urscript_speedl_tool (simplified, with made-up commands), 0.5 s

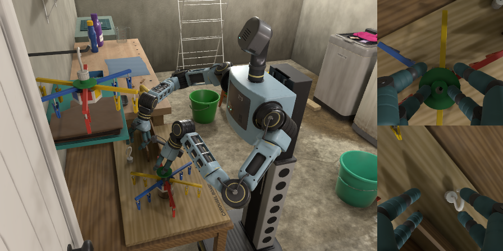R -239 826 1106, -29 92 -25, -89 -17 41, 50, tips 19 -33 131, 19 33 131, -19 33 131, -19 -33 131. L -103 795 912, -42 91 7, 20 1 98, 33, tips 19 25 131, 19 -24 131, -19 -20 133, -19 18 133. Base. Camera 1750, 1 54 84, 100 -1 0

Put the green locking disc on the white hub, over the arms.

right: speedl(in_tool([-0.031, 0.050, 0.012, -0.02, 0.08, 0.64]), a=5)
right: rq_move(140)
right: set_thumb([0.000, 0.000, 0.000])
right: set_index([0.000, 0.000, 0.000])
right: set_middle([0.000, 0.000, 0.000])
right: set_ring([0.000, 0.000, 0.000])
left: speedl(in_tool([-0.001, 0.002, 0.001, 0.00, 0.00, 0.00]), a=5)
left: rq_move(180)
left: set_thumb([0.000, 0.000, 0.000])
left: set_index([0.000, 0.000, 0.000])
left: set_middle([0.000, 0.000, 0.000])
left: set_ring([0.000, 0.000, 0.000])
set_base([0.000, 0.000, 0.000])
